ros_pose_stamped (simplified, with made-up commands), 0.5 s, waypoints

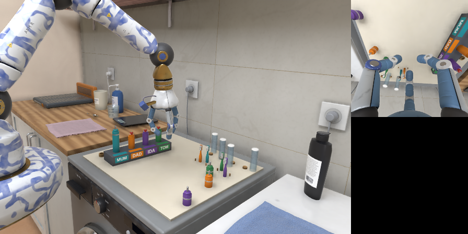R 527 -123 161, 11 1 -99, 41 91 5, 39, tips 0 -27 147, 24 14 147, -24 14 147. Base. Camera -28 -754 441, 66 70 -26, 73 -68 3
pose: {position: {x: 0.5268, y: -0.1226, z: 0.1614}, orientation: {x: 0.208, y: 0.977, z: 0.017, w: 0.051}}
gripper: {position: 0.0389}
thumb: {thumb_x: 0.0000, thumb_y: -0.0274, thumb_z: 0.1468}
index: {index_x: 0.0237, index_y: 0.0135, index_z: 0.1467}
middle: {middle_x: -0.0239, middle_y: 0.0139, middle_z: 0.1467}
base: {forward: 0.0000, left: 0.0000, turn_left: 0.000}

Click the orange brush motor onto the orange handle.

pose: {position: {x: 0.5801, y: -0.2769, z: 0.0859}, orientation: {x: 0.244, y: 0.970, z: 0.000, w: -0.004}}
gripper: {position: 0.0395}
thumb: {thumb_x: 0.0000, thumb_y: -0.0277, thumb_z: 0.1469}
index: {index_x: 0.0240, index_y: 0.0136, index_z: 0.1468}
middle: {middle_x: -0.0245, middle_y: 0.0142, middle_z: 0.1468}
base: {forward: -0.0001, left: 0.0002, turn_left: 0.000}
